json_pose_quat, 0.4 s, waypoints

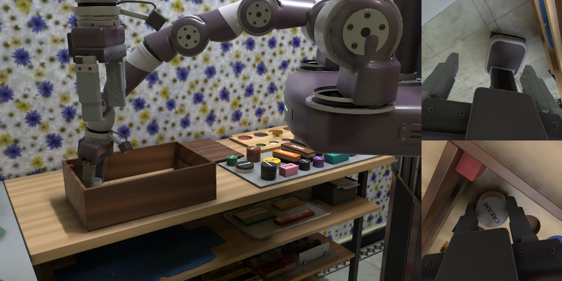R 641 -141 50, 21 -2 -98, -12 -99 0, 45. L 441 216 339, 0 0 -100, 0 -100 0, 94. Camera 177 853 484, 14 -95 -29, -99 -14 -1
{"right": {"position": [0.641, -0.141, 0.050], "rotation": [0.006, 0.993, -0.060, 0.104], "gripper": 0.045}, "left": {"position": [0.441, 0.216, 0.339], "rotation": [0.000, -1.000, 0.000, 0.001], "gripper": 0.094}}

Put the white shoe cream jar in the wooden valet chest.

{"right": {"position": [0.641, -0.141, 0.048], "rotation": [0.008, 0.992, -0.060, 0.108], "gripper": 0.060}, "left": {"position": [0.442, 0.216, 0.338], "rotation": [0.001, -1.000, -0.001, 0.001]}}
